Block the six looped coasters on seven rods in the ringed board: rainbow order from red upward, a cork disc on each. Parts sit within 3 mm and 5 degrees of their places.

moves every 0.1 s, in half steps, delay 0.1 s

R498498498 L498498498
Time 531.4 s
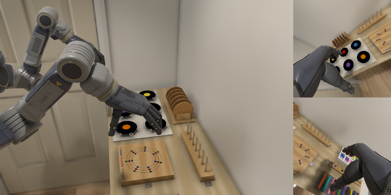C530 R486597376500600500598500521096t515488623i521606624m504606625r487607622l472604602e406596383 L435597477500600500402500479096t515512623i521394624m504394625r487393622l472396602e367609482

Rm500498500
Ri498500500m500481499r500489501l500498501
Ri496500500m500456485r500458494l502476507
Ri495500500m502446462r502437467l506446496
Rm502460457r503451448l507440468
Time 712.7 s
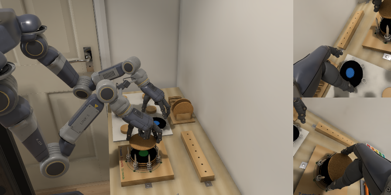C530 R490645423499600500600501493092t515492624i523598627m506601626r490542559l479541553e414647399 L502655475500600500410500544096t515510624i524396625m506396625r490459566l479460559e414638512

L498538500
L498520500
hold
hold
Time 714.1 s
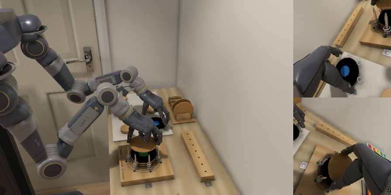C530 R490649423500600500600500493093t514492624i523598627m506601626r490542559l479541553e410648398 L501662476507600496410508544096t515512623i524394624m507394625r490459566l479460559e405643510

R498536500 L498522500
R498534500 L504516496
R498528500t501507501i500502499 L508506495502500502500
R500516498t500502501i500501500m500499500 L508502495503500506500
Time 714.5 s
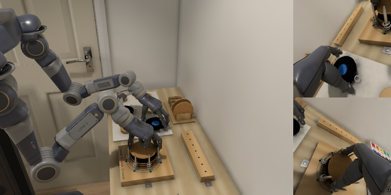C530 R490656423500600500600500493093t514492624i523598627m506601626r490542559l479541553e406649396 L502666476510599495411511544096t515512623i524394624m507394625r490459566l479460559e405643510

R500506498t500499500m500501500 L504504496505500510500
Rt500498500i500502500m500502500 L502504498507500513500
Rt500498499m500504500 L500502498507500511500t500497501i500508501m500504500
R500498500t500498499m500503500 L496500498503500506500t500496501i500509501m500505500
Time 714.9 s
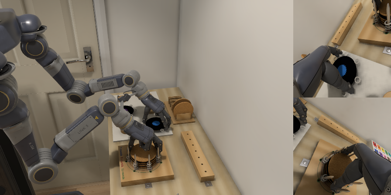C530 R490658423500600500600500493096t514489623i523600626m506603626r490542559l479541553e405649395 L503667475502600499410502544096t515512623i524394624m507394625r490459566l479460559e410641510

R502498500t500498499i500502499r500500501l500499501 L494500501i500508501m500505500
Ri500505499m500501500r500499504 Lt500496501i500506500m500505500
Rt501500500i500506498r500499505l500500502 Lt500494502i500502501m500501501
Ri500506498r500499505l500500502 Lt500491503i500502501m500502501r500500497l500500498
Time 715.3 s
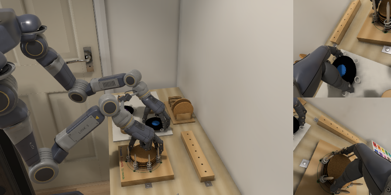C530 R491658423500600500600500493096t514487622i523601626m506606626r490541561l478540554e406649395 L502667475500600500410500544094t515510624i524404625m506399625r490459566l479460559e410641510

hold
Rr500500502l500500502 Li499504501m500503500r500500497l500500497
Lr500500497
Rl500500502 Ll500500498
Lr500500497l500499498
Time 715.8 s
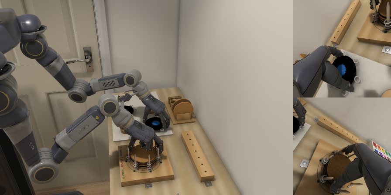C530 R491658423500600500600500493096t515487622i523605624m506606626r490540566l478540558e406649395 L502667475500600500410500544093t515508624i524402626m506398625r490460561l479460555e410641510

hold
Ri500501500l501500501
R498496500 L498496500i500504500r499499499l500500499
R498480500 L498480500
R498460500l500499501 L500460500e517488512
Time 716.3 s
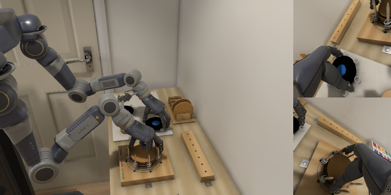C530 R491656423500600500600500493096t515487622i523605624m506606626r490540566l479540559e407649396 L502666475500600500410500544093t515508624i524402625m506398625r490459559l478459554e411641511

R498442500 L498440498e525482514
R498428498 L498426498
R503424486498500500500l501500500 L497424494
R511428469498500498500 L495426486
